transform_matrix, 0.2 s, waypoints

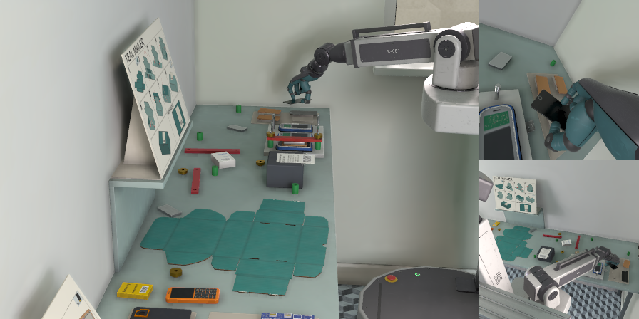R 573 -283 89, 3 4 -100, 73 -68 0, 17, tips 17 22 105, 17 75 105, 7 33 70, -8 29 64, -17 31 57. Base. Camera 271 2451 941, 17 -91 -37, -98 -19 0
matrix: 0.681 0.732 0.035 0.573 0.731 -0.681 0.043 -0.283 0.055 -0.004 -0.998 0.089; gripper: 0.017; thumb: 0.017 0.022 0.105; index: 0.017 0.075 0.105; middle: 0.007 0.033 0.070; ring: -0.008 0.029 0.064; little: -0.017 0.031 0.057
base: 0.000 0.000 0.000

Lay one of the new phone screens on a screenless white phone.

matrix: 0.428 0.903 0.026 0.574 0.901 -0.429 0.064 -0.261 0.069 -0.004 -0.998 0.095; gripper: 0.001; thumb: 0.017 0.029 0.103; index: 0.018 0.067 0.102; ring: -0.008 0.029 0.063
